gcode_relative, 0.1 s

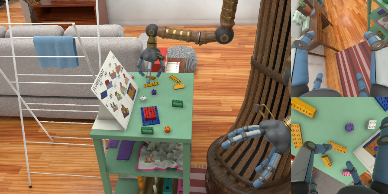R 466 -499 841, 13 5 -99, 84 -54 9, 73, tips 0 -46 179, 146 0 158, 0 46 179, -146 0 157. L 589 491 1042, 71 -27 -65, -29 -95 8, 195, tips 0 110 179, 110 0 179, 0 -110 179, -110 0 179. Base. Camera 1195 1073 1869, -33 -75 -57, -90 44 -7

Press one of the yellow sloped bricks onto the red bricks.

T1 G91 G1 X-5.7 Y-12.3 Z-1.8 A0.8 B0.2 C-4.1 S72.9
